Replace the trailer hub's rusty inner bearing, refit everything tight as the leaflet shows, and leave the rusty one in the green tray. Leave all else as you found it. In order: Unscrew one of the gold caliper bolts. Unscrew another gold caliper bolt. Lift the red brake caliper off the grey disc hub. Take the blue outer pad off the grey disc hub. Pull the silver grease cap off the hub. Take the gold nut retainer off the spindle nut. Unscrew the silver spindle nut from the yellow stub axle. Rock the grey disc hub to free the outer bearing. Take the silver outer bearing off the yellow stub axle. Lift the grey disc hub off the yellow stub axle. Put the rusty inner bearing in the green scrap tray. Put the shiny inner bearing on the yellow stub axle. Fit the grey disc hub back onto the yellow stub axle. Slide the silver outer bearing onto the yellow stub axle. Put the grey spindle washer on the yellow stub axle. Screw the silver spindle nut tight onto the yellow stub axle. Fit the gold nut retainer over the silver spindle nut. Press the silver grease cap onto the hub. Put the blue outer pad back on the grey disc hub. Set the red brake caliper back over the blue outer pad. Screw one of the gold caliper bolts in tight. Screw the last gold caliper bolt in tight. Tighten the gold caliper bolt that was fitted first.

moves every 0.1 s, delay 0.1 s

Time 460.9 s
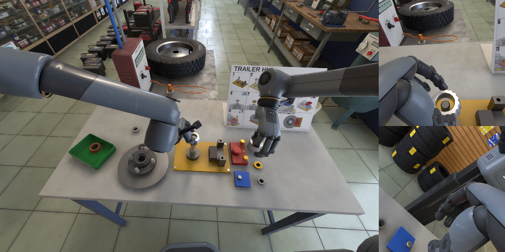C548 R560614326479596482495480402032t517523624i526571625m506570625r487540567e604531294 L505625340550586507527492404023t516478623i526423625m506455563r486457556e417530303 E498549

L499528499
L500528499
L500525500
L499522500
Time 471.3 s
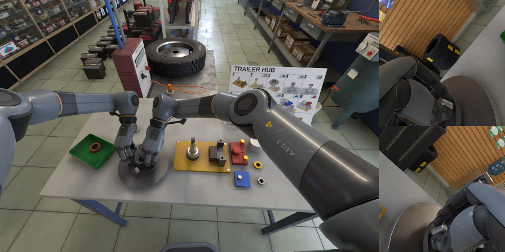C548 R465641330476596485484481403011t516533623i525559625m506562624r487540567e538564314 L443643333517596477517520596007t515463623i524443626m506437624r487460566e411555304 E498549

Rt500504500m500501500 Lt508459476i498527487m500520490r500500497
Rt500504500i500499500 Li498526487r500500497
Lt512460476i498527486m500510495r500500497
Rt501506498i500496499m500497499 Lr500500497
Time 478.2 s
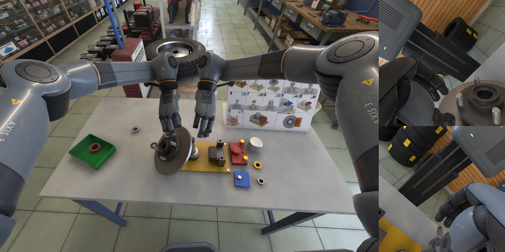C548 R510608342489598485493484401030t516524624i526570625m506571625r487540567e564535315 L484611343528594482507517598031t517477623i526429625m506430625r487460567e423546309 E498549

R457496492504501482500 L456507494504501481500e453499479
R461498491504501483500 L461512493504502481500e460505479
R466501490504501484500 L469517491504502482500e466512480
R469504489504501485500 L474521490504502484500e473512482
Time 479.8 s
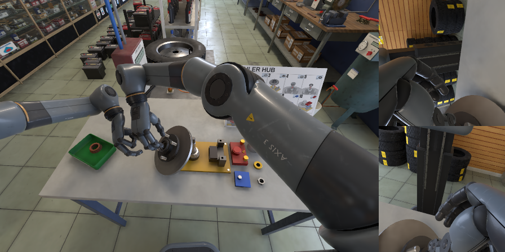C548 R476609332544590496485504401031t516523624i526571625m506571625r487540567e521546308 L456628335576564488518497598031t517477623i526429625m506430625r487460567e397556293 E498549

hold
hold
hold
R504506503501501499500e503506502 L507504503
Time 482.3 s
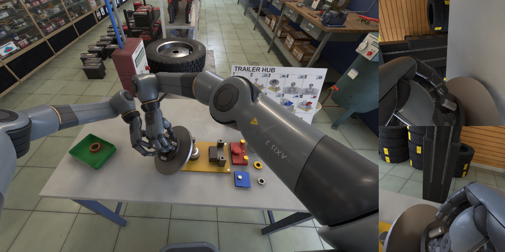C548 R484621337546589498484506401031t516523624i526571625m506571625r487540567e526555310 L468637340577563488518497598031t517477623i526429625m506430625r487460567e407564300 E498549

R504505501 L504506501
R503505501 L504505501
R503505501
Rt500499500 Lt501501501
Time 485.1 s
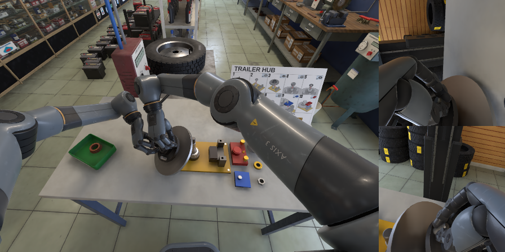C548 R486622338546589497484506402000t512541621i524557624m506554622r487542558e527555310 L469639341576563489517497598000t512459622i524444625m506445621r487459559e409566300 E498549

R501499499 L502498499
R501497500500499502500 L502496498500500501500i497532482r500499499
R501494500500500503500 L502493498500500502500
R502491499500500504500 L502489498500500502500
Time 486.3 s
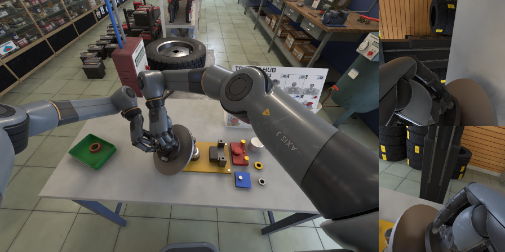C548 R487620338541591496484503401000t509551618i525559626m506560626r486542557e532551312 L467635339571569487517500598000t515448618i524445625m506446620r486457556e408561299 E498549

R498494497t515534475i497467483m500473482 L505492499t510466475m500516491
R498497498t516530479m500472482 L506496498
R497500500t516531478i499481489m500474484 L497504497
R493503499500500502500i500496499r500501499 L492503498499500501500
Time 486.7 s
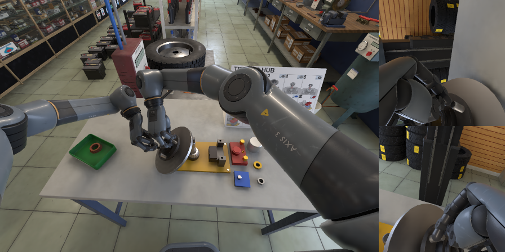C548 R485618338540592496484503401000t508557616i522532614m506560626r486542557e529551313 L467634340572568488517499598000t515448618i524449623m506446621r486457556e406561300 E498549

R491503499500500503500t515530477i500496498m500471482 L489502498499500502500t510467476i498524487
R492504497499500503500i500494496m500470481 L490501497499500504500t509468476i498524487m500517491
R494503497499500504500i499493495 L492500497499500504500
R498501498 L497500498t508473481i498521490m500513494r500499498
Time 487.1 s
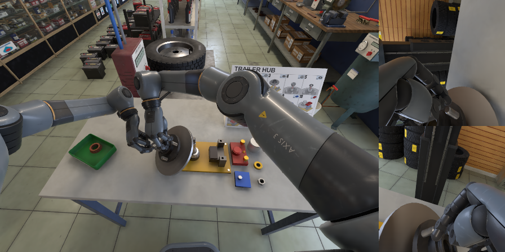C548 R482620336535593495484501401000t508558615i522534616m506561627r486543556e530552312 L463634339569571487517501598000t515448618i524449624m506445621r486457556e405560299 E498549

Lt507479486i499517493m500510496
Rt514523483i500497498m500473484r500501498 Lt506485490i499513495m500506498r500499498
Rt512519487i500500501m500476486 Lt505491494i499511496m500503500r500499498
R498497499t511513491i500504503m500480489r500500499 L498498499t504495495i499507497m500500501r500500499
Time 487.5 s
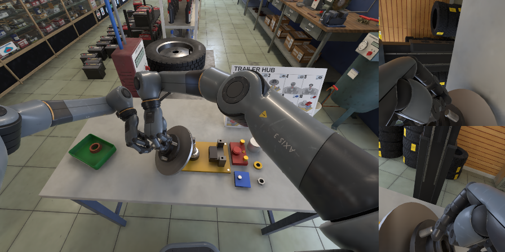C548 R482620336535594495484501401000t509557616i523535617m506561627r486544555e530552312 L463635338569571487517502598000t515450618i524448625m506445622r486456554e405560299 E498549

R494492498t507494500i501518506m500493495r500498504 L496494498t502510500i501494502m500492503r500502504
R492489497501500502500t503473505i502527507m500507499r500497509 L494491498t501525502i502482503m500483504r500501508
R492487497502501504500t506466507i503530507m500512500r500498511 L493491498t501528503i502478503m500482503r500502508
R496487497505501510500i502524504r500499508 L497494499500499498500t500520503i502483501m500489501r500501505
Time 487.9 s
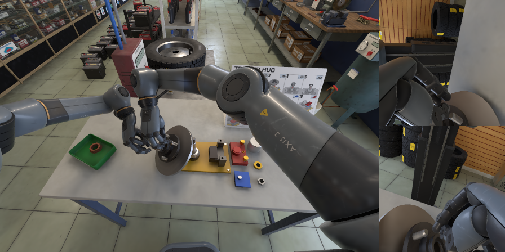C548 R479616335532595497483502401011t513536620i525560625m506567626r487541563e530549312 L460632338569571487517501598022t516471620i525435628m506430626r487458561e403558298 E498549

R502486497509502519500m500505500e551474513 L503497500501499496500i501489500m500497500r500501505
R506484496512502526500 L506499500501499494500t500502501i501493499r500501504
R510483496514500531500 L509501500501498494500t500499501i500496498m500501499
R511485495514499531500 L509502500501498495500m500501499
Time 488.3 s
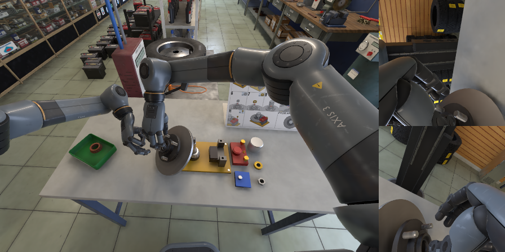C548 R479610335497599513479513403033t516522623i526572625m506571626r487540567e557538316 L462631338574566489515499599036t516479622i526427629m506427626r487460566e401560296 E498549

R506491497509500519500t501501500m500500499 L505501500501499497500t500499501
R501497499503500507500i500499499 Lt500499501i500502498m500501500
Rt501501501m500499499
Rt500501501
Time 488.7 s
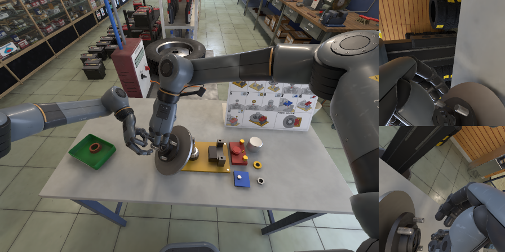C548 R480608334480596522477517404032t517522623i526571625m506571625r487540567e569537314 L464631338576564491514498599033t516478623i526428626m506428625r487460566e401560296 E498549

Lt500499500i500501499m500501499
hold
R503499499 L502499498
R502500499 L502500499
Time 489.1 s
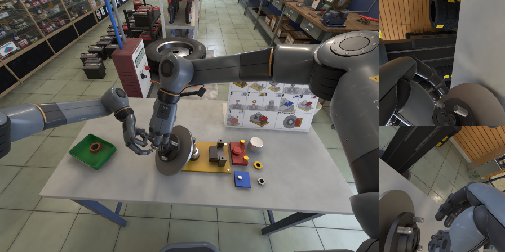C548 R480608334480596521477517404031t517523624i526571624m506571624r487540567e569537314 L464631338576564491514498599032t516478623i526429625m506430624r487460566e401560296 E498549

hold
L500500500
hold
hold
Rt500498500i500502501m500499500
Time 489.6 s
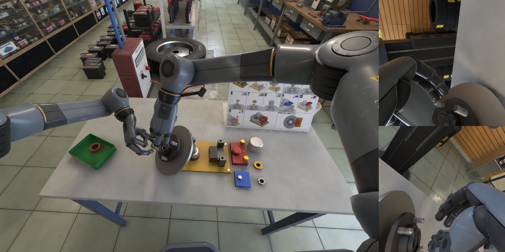C548 R480608334480596521477516404031t517523624i526571624m506571624r487540567e569537314 L464631338576564491514498599032t516477623i526429625m506430624r487460566e401560296 E498549

Rt500490501i501511502m500490494
Rt500478502i502523502m500478477
Rt500470499i503529499m500478463
Rt500475497i502522497m500488463
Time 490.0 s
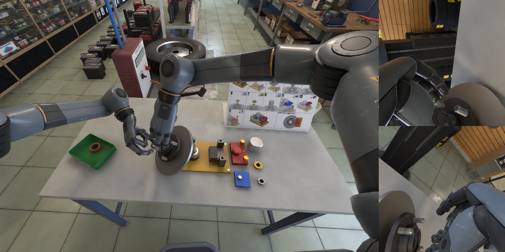C548 R481608334480596521477516404053t517501625i528594627m506548600r487540567e569537314 L464631338576564491514498599032t516477623i526429625m506430624r487460566e402560296 E498549

Rm500495476
Rm500499490
Rm500499495
Ri500499500
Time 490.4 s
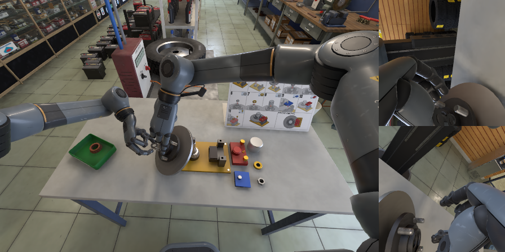C548 R480608334480596521477517404070t517488622i529604624m506544576r487540567e569537314 L464631338576564491514498599032t516477623i526429625m506430624r487460566e401560296 E498549

R501501500t500505502i499494501 L501501500
R502504500t500511501i499490500 L502503500500500499500
R502506501t500510501i499491499 L503505501
R502506502t500511500 L504505502
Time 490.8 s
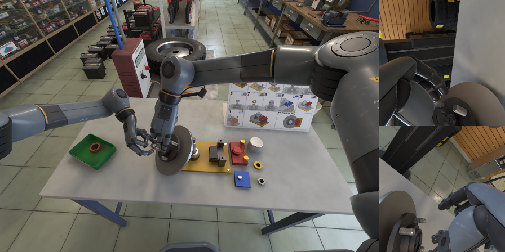C548 R481610334480596521477517404055t517496624i528591626m506544575r487540567e569538314 L465633338577563491514498599031t516477623i526429625m506430624r487460566e402561297 E498549

R503505502i499493499 L504505501500501500500
R503505501t500506499i499489500 L503505501
R503506501t500510500i499488500 L503505501500500499500
R502506501t500513500i499488500 L504505501
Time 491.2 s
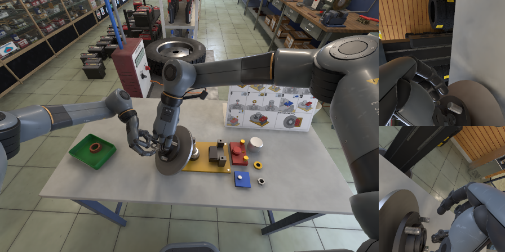C548 R482612335480596521477516404039t517506624i527580625m506544575r487540567e570539314 L466635339577563490515498599031t516477623i526429625m506430624r487460566e404563298 E498549

R502506501499501500500t500511500i499495500 L504504501501500499500
R502506501t500509500i500496500 L503504501
R503506501t500497500 L502504501
R503505501t501512498i499482496m500500498r500500498
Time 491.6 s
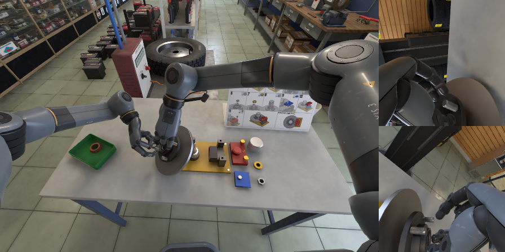C548 R483615336480596520477516404025t517517624i526573625m506544575r487540567e570541315 L468637339578562490515497599031t516477623i526429625m506430624r487460566e405565298 E498549

R502505501t500501500i500499500m500499500r500500499
R502506501t500503500i500500501
R503506501i501508502m500500501r500500501 L500499500500501500500
R503506502
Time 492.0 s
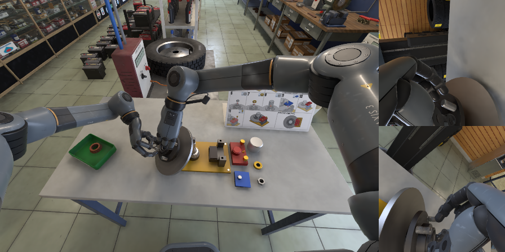C548 R484617336480596520477516404019t517520623i526569625m506543575r487540566e571542315 L468637339578562490515497599031t516477623i526429625m506430624r487460566e405565298 E498549

R503506502 L501500500500500500500
R503506501
R503506500
R503506500
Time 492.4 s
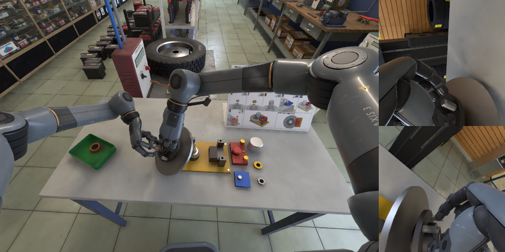C548 R486620337480596520477516404020t517521623i526571625m506544575r487540567e571543315 L468637339578562490515497599031t516477623i526429625m506430624r487460566e405565298 E498549

R502504500
hold
hold
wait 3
R499500501 L499500500
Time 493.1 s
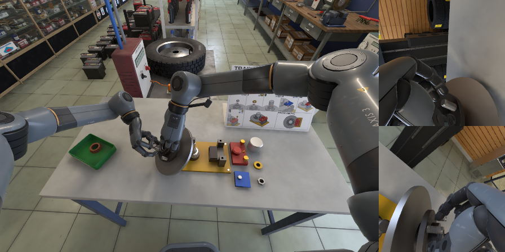C548 R486621337480596520477516404020t517521623i526571625m506544575r487540567e571544315 L468637339578562490515497599031t516477623i526429625m506430624r487460566e405565298 E498549

hold
R499499500 L499500500
hold
hold
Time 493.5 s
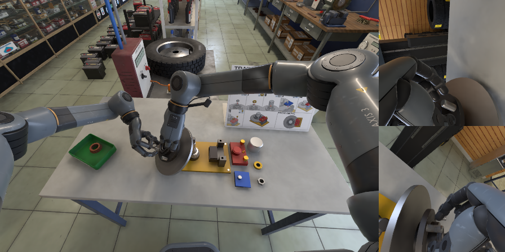C548 R486621337480596520477516404020t517521623i526571625m506544575r487540567e571544315 L468637339578562490515497599031t516477623i526429625m506430624r487460566e405565298 E498549

R501502500
R502504500
R503505500
R502504500
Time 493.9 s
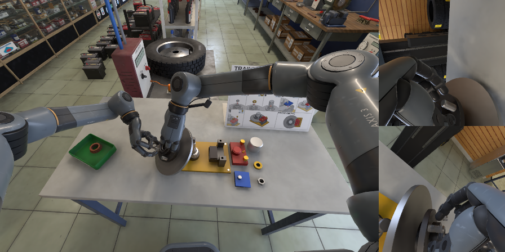C548 R486622337480596520477516404020t517521623i526571625m506544575r487540567e571545315 L468637339578562490515497599031t516477623i526429625m506430624r487460566e405565298 E498549

R501503500
R501501500500500499500
hold
hold
